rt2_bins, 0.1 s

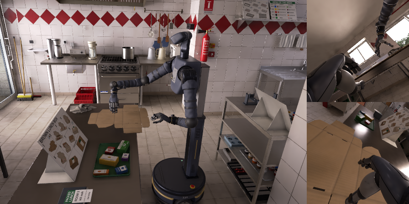R 596 -123 933, -16 0 -99, 18 98 -3, 96, tips 15 -12 123, 21 106 124, 4 106 125, -13 107 122, -28 104 102. L 285 29 885, 90 -1 -44, -44 1 -90, 29, tips 15 -25 124, 21 -69 125, 4 -69 125, -12 -70 121, -28 -72 109. Base. Camera 538 1677 1740, -14 -91 -38, -99 14 3

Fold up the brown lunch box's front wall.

0 128 128 128 128 128 128 0 128 128 128 128 128 128 128 128 128 128 128 128 128 128 128 135 128 128 128 128 128 201 128 122 126 128 131 127 128 130 127 128 130 128 128 130 128 128 128 128
